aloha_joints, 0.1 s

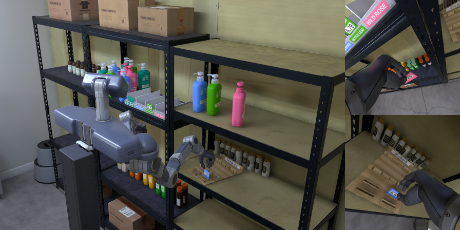R joints -23 51 3 47 -25 -66 37, 687 -31 90, 5 -1 -100, 97 -22 5, 12, tips 15 33 124, 24 60 125, 6 60 125, -10 40 66, -21 39 60. L joints -27 49 66 108 -26 -91 -39, 499 341 184, 3 1 -100, -96 -26 -3, 0, tips 15 -40 124, 23 -54 125, 6 -53 124, -10 -43 56, -22 -42 51. Torso joints 832. Base. Camera -700 -1223 1139, 63 68 -37, 73 -68 0
[-0.476, 0.856, 1.147, 1.893, -0.446, -1.585, -0.674, 0.00, 0.015, -0.040, 0.124, 0.023, -0.054, 0.125, 0.006, -0.053, 0.124, -0.010, -0.043, 0.056, -0.022, -0.042, 0.051, -0.399, 0.898, 0.045, 0.826, -0.439, -1.144, 0.646, 0.13, 0.015, 0.033, 0.124, 0.024, 0.060, 0.125, 0.006, 0.060, 0.125, -0.010, 0.040, 0.066, -0.021, 0.039, 0.060, 0.832, 0.000, 0.000, 0.000]

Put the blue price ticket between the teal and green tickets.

[-0.485, 0.852, 1.149, 1.896, -0.447, -1.583, -0.668, 0.00, 0.016, -0.054, 0.118, 0.022, -0.047, 0.123, 0.006, -0.048, 0.121, -0.010, -0.043, 0.056, -0.021, -0.041, 0.051, -0.397, 0.897, 0.046, 0.828, -0.438, -1.144, 0.644, 0.13, 0.015, 0.034, 0.124, 0.024, 0.060, 0.125, 0.006, 0.060, 0.125, -0.010, 0.040, 0.065, -0.022, 0.039, 0.060, 0.832, 0.000, 0.000, 0.000]
